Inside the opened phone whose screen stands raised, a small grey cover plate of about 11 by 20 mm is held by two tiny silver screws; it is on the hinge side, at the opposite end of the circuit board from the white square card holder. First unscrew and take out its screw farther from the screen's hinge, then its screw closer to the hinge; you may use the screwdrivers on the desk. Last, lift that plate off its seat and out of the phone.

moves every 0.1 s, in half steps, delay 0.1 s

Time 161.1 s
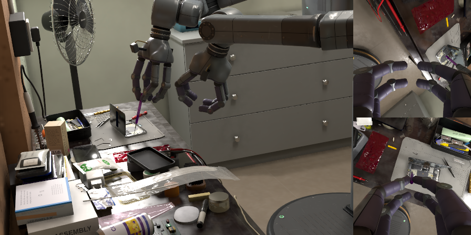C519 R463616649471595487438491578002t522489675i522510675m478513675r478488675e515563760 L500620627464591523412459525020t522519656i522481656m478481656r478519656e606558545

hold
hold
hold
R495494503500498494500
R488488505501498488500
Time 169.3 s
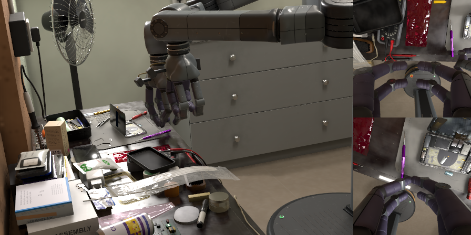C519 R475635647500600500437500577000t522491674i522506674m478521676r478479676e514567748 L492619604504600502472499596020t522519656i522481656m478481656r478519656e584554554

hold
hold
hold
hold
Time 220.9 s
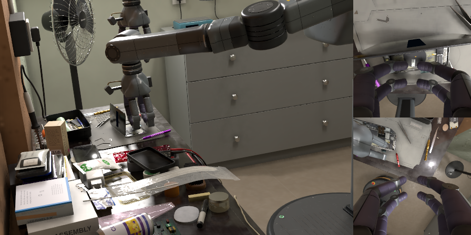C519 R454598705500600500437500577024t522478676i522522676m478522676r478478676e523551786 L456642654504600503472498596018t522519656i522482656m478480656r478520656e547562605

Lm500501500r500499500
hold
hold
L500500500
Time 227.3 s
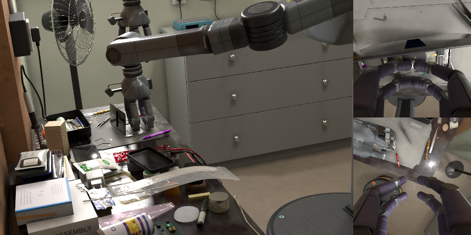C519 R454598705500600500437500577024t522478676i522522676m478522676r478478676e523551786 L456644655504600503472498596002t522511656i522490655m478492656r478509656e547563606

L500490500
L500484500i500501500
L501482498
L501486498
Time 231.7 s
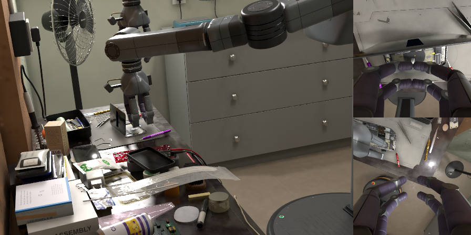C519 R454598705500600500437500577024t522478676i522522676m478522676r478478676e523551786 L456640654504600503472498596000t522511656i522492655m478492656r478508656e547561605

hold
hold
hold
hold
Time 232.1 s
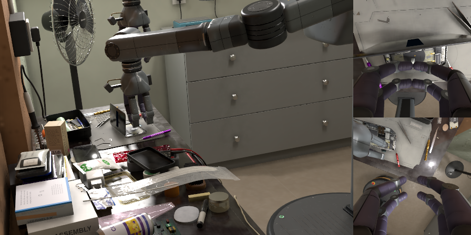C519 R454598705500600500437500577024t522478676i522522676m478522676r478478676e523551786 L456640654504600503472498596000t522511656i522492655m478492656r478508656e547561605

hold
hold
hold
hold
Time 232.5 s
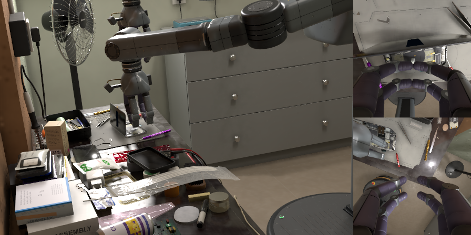C519 R454598705500600500437500577024t522478676i522522676m478522676r478478676e523551786 L456640654504600503472498596000t522511656i522492655m478492656r478508656e547561605

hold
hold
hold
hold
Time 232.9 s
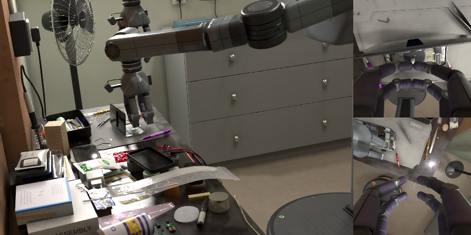C519 R454598705500600500437500577024t522478676i522522676m478522676r478478676e523551786 L456640654504600503472498596000t522511656i522492655m478492656r478508656e547561605

L509492505498490499500
L519484507498476499500t500502500i500497501m500498500r500502500
L522484510498452499500t500506500i500492501m500493500r500507500
L521488508497428497500t500508500i500490501m500490500r500510500
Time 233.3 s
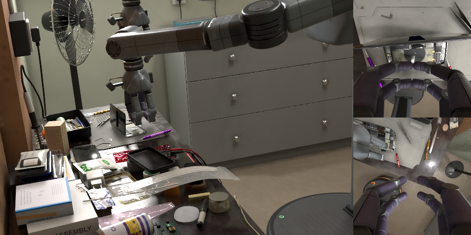C519 R454598705500600500437500577024t522478676i522522676m478522676r478478676e523551786 L458638656504600502460499592001t522512656i522491656m478491656r478509656e548561602

L517492507497414497500i500492500
L513496506497408497500
L509498505497404497500
L505498504495404496500
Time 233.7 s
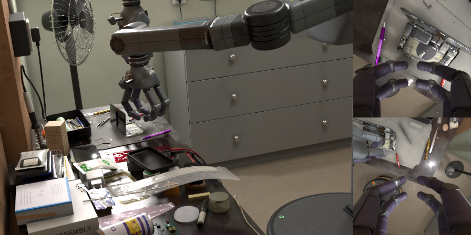C519 R454598705500600500437500577024t522478676i522522676m478522676r478478676e523551786 L462637657504600503412503548018t522519656i522482656m478482656r478518656e549562600

L504500501495402495500
L502500501497402497500
L500500500495402496500e503512505
L500500500495402496500
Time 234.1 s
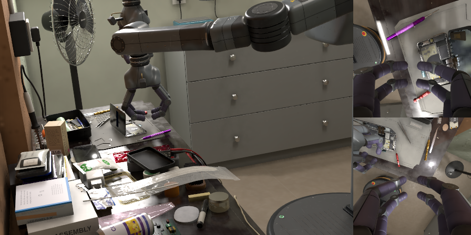C519 R454598705500600500437500577024t522478676i522522676m478522676r478478676e523551786 L462637657505600503403505476018t522519656i522482656m478482656r478519656e549563600

L500502500495400496500
L497502497495398496500
L495502496495400496500
L493504496495400496500
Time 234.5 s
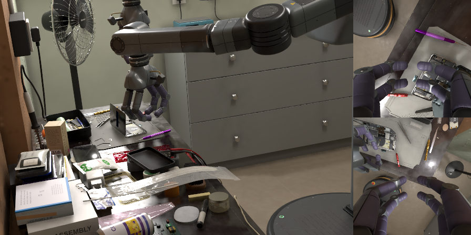C519 R454598705500600500437500577024t522478676i522522676m478522676r478478676e523551786 L462637657506600503447505415018t522519656i522482656m478482656r478519656e549564601

L489506495495406496500
L483508493495418496500
L481510493496434499500
L482512491496454499500
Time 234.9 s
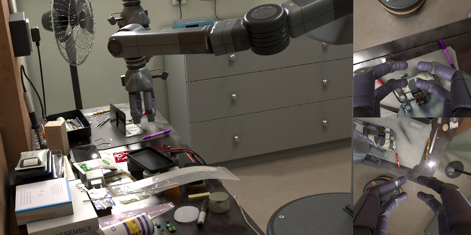C519 R454598705500600500437500577024t522478676i522522676m478522676r478478676e523551786 L459639656507600503511502401018t522519656i522482656m478482656r478519656e548565605

L486510492498474499500
L491508495
L494506498
hold
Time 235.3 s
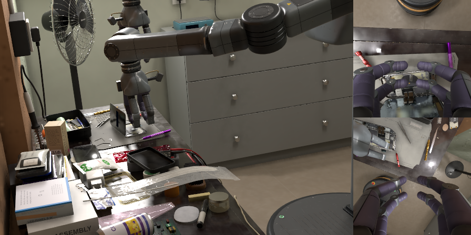C519 R454598705500600500437500577024t522478676i522522676m478522676r478478676e523551786 L456641654507600503528501404018t522519656i522482656m478482656r478519656e547564608

hold
hold
hold
hold
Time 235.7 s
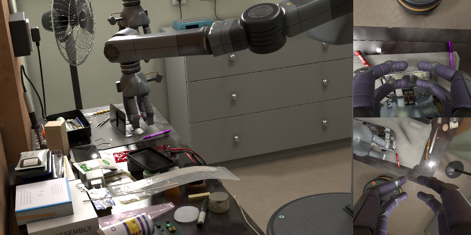C519 R454598705500600500437500577024t522478676i522522676m478522676r478478676e523551786 L456641654506600503527501404018t522519656i522482656m478482656r478519656e547564608

hold
hold
hold
hold
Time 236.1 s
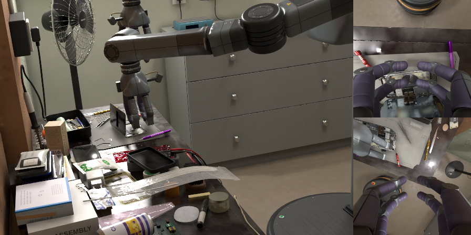C519 R454598705500600500437500577024t522478676i522522676m478522676r478478676e523551786 L456641654506600503527501404018t522519656i522482656m478482656r478519656e547564608

hold
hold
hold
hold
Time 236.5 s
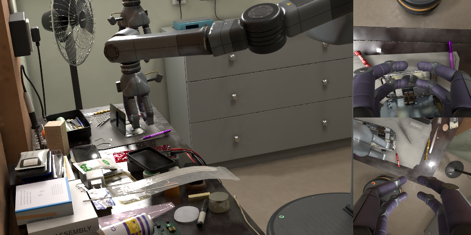C519 R454598705500600500437500577024t522478676i522522676m478522676r478478676e523551786 L456641654506600503527501404018t522519656i522482656m478482656r478519656e547564608

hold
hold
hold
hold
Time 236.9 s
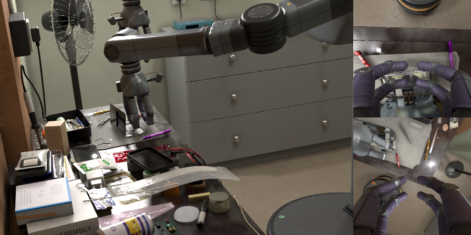C519 R454598705500600500437500577024t522478676i522522676m478522676r478478676e523551786 L456641654506600503527501404018t522519656i522482656m478482656r478519656e547564608

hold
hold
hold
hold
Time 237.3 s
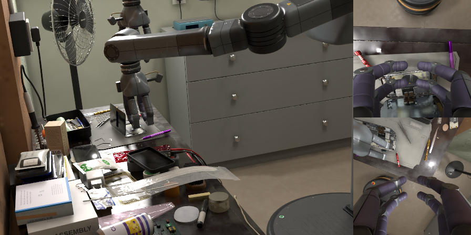C519 R454598705500600500437500577024t522478676i522522676m478522676r478478676e523551786 L456641654506600503527501404018t522519656i522482656m478482656r478519656e547564608

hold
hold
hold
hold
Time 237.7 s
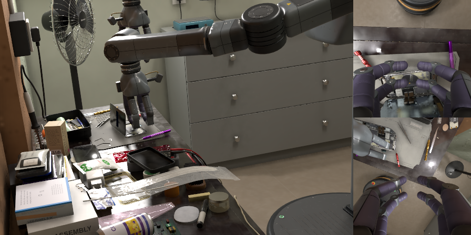C519 R454598705500600500437500577024t522478676i522522676m478522676r478478676e523551786 L456641654506600503527501404018t522519656i522482656m478482656r478519656e547564608

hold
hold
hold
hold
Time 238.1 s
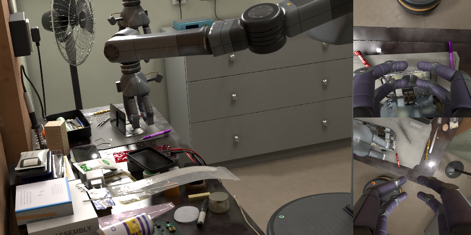C519 R454598705500600500437500577024t522478676i522522676m478522676r478478676e523551786 L456641654506600503527501404018t522519656i522482656m478482656r478519656e547564608

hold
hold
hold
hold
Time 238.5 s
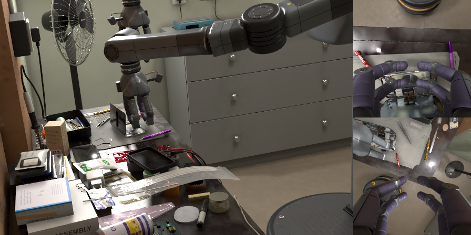C519 R454598705500600500437500577024t522478676i522522676m478522676r478478676e523551786 L456641654506600503527501404018t522519656i522482656m478482656r478519656e547564608

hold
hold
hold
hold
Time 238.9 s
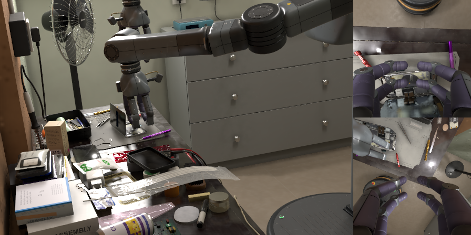C519 R454598705500600500437500577024t522478676i522522676m478522676r478478676e523551786 L456641654506600503527501404018t522519656i522482656m478482656r478519656e547564608

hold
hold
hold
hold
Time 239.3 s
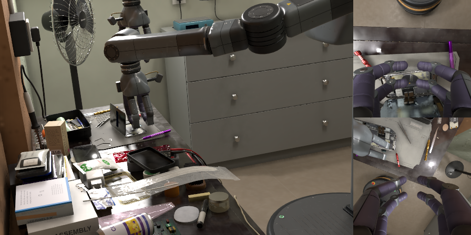C519 R454598705500600500437500577024t522478676i522522676m478522676r478478676e523551786 L456641654506600503527501404018t522519656i522482656m478482656r478519656e547564608

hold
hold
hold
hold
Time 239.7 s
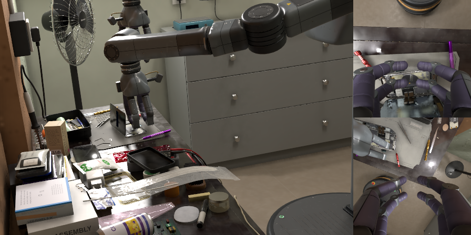C519 R454598705500600500437500577024t522478676i522522676m478522676r478478676e523551786 L456641654506600503527501404018t522519656i522482656m478482656r478519656e547564608

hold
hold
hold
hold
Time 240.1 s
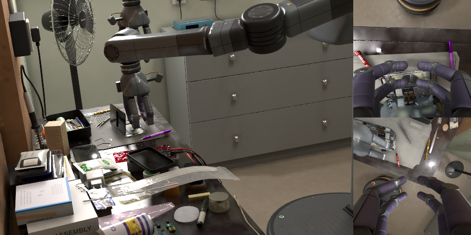C519 R454598705500600500437500577024t522478676i522522676m478522676r478478676e523551786 L456641654506600503527501404018t522519656i522482656m478482656r478519656e547564608

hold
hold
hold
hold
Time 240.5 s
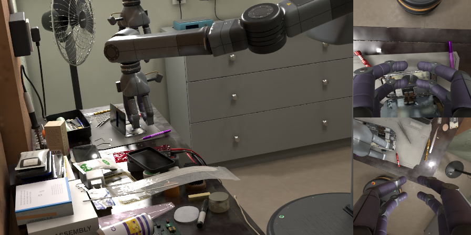C519 R454598705500600500437500577024t522478676i522522676m478522676r478478676e523551786 L456641654506600503527501404018t522519656i522482656m478482656r478519656e547564608

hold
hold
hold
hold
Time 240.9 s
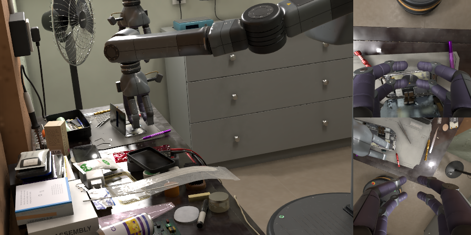C519 R454598705500600500437500577024t522478676i522522676m478522676r478478676e523551786 L456641654506600503527501404018t522519656i522482656m478482656r478519656e547564608

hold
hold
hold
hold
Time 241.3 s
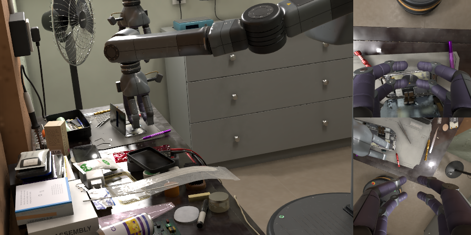C519 R454598705500600500437500577024t522478676i522522676m478522676r478478676e523551786 L456641654506600503527501404018t522519656i522482656m478482656r478519656e547564608

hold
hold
L502506501
L500512500
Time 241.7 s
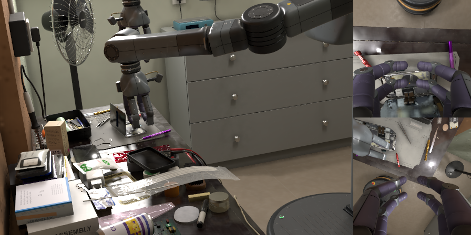C519 R454598705500600500437500577024t522478676i522522676m478522676r478478676e523551786 L456641654506600503527501404018t522519656i522482656m478482656r478519656e547565608

L500512500
L500508500
L500506500
hold
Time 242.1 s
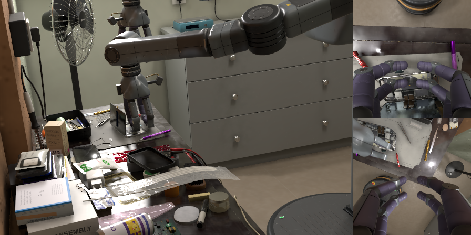C519 R454598705500600500437500577024t522478676i522522676m478522676r478478676e523551786 L456644654506600503527501404018t522519656i522482656m478482656r478519656e547565608

L500502500
hold
Lr500500501
hold
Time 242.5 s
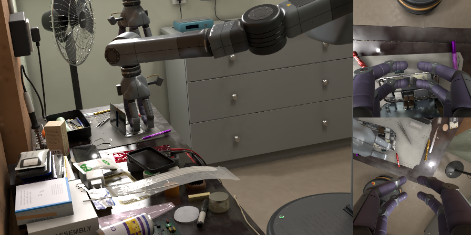C519 R454598705500600500437500577024t522478676i522522676m478522676r478478676e523551786 L456644655506600503527501404018t522519656i522482656m478482656r478519655e547565608

Lm500499501
hold
hold
hold
